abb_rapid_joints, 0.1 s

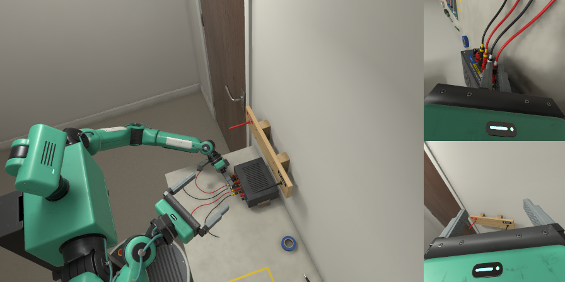R joints 8 106 37 136 73 -40 -116, 468 -264 704, 92 38 -9, 37 -92 -9, 110. L joints 35 30 -50 80 -85 47 -163, 640 68 54, 21 -83 -52, 3 54 -84, 9. Torso joints 748. Base. Camera 415 -620 1409, 14 57 -81, 93 -36 -10
T_ROB_R: MoveAbsJ [7.6,106.0,36.8,136.5,73.0,-40.1,-116.3], vmax, fine, tool0;
T_ROB_R: g_MoveTo 110.0;
T_ROB_L: MoveAbsJ [35.1,30.2,-50.5,80.0,-85.2,47.0,-162.9], vmax, fine, tool0;
T_ROB_L: g_MoveTo 8.7;
Set_torso [748.4];
Set_base [0.0,0.0,0.0];

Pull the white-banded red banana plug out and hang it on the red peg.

T_ROB_R: MoveAbsJ [7.7,105.9,36.8,136.5,73.1,-40.2,-116.3], vmax, fine, tool0;
T_ROB_L: MoveAbsJ [35.0,30.4,-50.6,80.5,-85.4,46.8,-162.6], vmax, fine, tool0;
T_ROB_L: g_MoveTo 0.0;
Set_base [0.0,-0.1,0.0];
